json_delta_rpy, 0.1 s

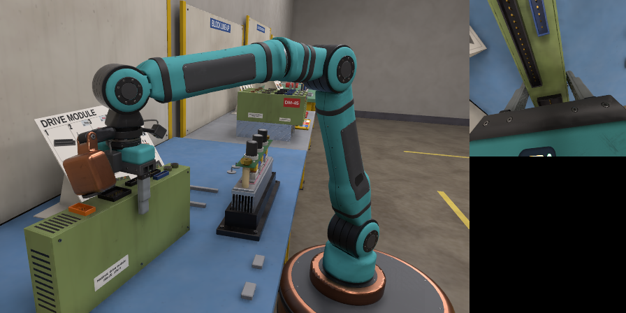R 609 552 143, 0 0 -100, -97 24 0, 71. Camera 297 1130 433, 16 -95 -28, -98 -18 4

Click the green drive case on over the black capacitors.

{"arm": {"position": {"x": -0.1, "y": -0.3, "z": -0.7}, "grip": 0.45}}
